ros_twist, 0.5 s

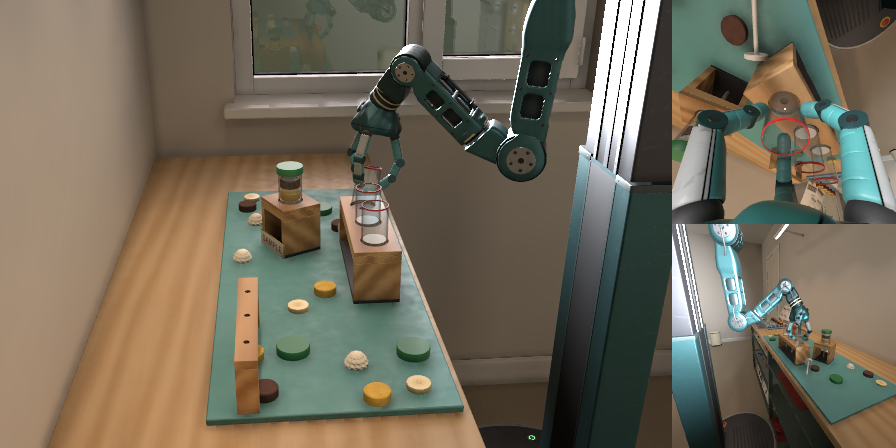R 374 -96 163, 18 20 -96, -47 88 9, 43, tips 0 -29 152, 27 15 152, -25 14 152. Base. Camera 599 1333 703, -10 -91 -40, -99 11 0

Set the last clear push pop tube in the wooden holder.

twist: {linear: {x: 0.017, y: 0.020, z: -0.009}, angular: {x: -0.37, y: 0.35, z: 0.00}}
gripper: {position: 0.028}
thumb: {thumb_x: 0.000, thumb_y: 0.000, thumb_z: 0.000}
index: {index_x: 0.000, index_y: 0.000, index_z: 0.000}
middle: {middle_x: 0.000, middle_y: 0.000, middle_z: 0.000}
cmd_vel: {linear: {x: 0.000, y: 0.000}, angular: {z: 0.000}}
